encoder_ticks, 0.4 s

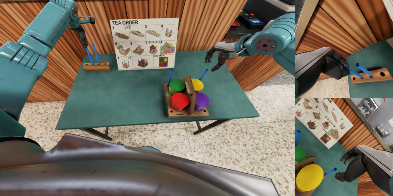R joints 81 50 -66 107 57 -71 37, 576 -212 211, 7 -2 -100, 95 30 7, 41, tips 15 19 125, 24 75 126, 6 75 125. L joints 80 42 -49 55 33 -83 40, 649 499 184, -12 7 -99, -76 -64 5, 5, tips 15 -37 124, 24 -55 125, 7 -58 125. Torso joints 274. Base. Camera 147 13 532, 50 10 -86, 20 -98 0
2974,2621,1300,3266,2695,1239,2464,41,15,19,125,24,75,126,6,75,125,2955,2523,1495,2672,2425,1108,2505,5,15,-37,124,24,-55,125,7,-58,125,274,0,0,2048

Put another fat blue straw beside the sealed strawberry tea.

2974,2621,1300,3266,2695,1240,2464,41,15,19,125,24,75,126,6,75,126,3029,2498,1500,2633,2417,1061,2466,0,16,-40,124,24,-54,125,7,-57,125,274,0,0,2048
